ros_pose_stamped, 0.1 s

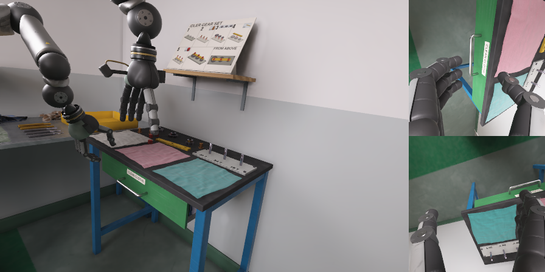R 580 -82 1035, 0 0 -100, 0 100 0, 126, tips 0 -75 145, 23 74 147, 0 74 147, -23 74 147. L 550 191 868, 52 12 -85, 83 15 53, 58, tips 0 44 145, 23 -32 147, 0 -32 147, -23 -32 147. Base. Camera 365 -591 1153, 63 74 -25, 78 -62 11
right_pose: {position: {x: 0.5804, y: -0.0823, z: 1.0347}, orientation: {x: 0.000, y: -1.000, z: 0.001, w: 0.001}}
right_gripper: {position: 0.1261}
right_thumb: {thumb_x: 0.0000, thumb_y: -0.0753, thumb_z: 0.1451}
right_index: {index_x: 0.0230, index_y: 0.0736, index_z: 0.1467}
right_middle: {middle_x: 0.0000, middle_y: 0.0736, middle_z: 0.1467}
right_ring: {ring_x: -0.0230, ring_y: 0.0736, ring_z: 0.1467}
left_pose: {position: {x: 0.5499, y: 0.1907, z: 0.8685}, orientation: {x: 0.613, y: 0.740, z: 0.220, w: 0.171}}
left_gripper: {position: 0.0581}
left_thumb: {thumb_x: 0.0000, thumb_y: 0.0441, thumb_z: 0.1453}
left_index: {index_x: 0.0230, index_y: -0.0317, index_z: 0.1469}
left_middle: {middle_x: 0.0000, middle_y: -0.0317, middle_z: 0.1469}
left_ring: {ring_x: -0.0230, ring_y: -0.0317, ring_z: 0.1469}
base: {forward: 0.0000, left: 0.0000, turn_left: 0.000}

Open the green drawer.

right_pose: {position: {x: 0.5803, y: -0.0823, z: 1.0344}, orientation: {x: 0.000, y: -1.000, z: 0.000, w: 0.001}}
left_pose: {position: {x: 0.5591, y: 0.1882, z: 0.8476}, orientation: {x: 0.610, y: 0.737, z: 0.229, w: 0.178}}
left_gripper: {position: 0.0459}
left_thumb: {thumb_x: 0.0000, thumb_y: 0.0341, thumb_z: 0.1453}
left_index: {index_x: 0.0230, index_y: -0.0277, index_z: 0.1469}
left_middle: {middle_x: 0.0000, middle_y: -0.0277, middle_z: 0.1469}
left_ring: {ring_x: -0.0230, ring_y: -0.0277, ring_z: 0.1469}
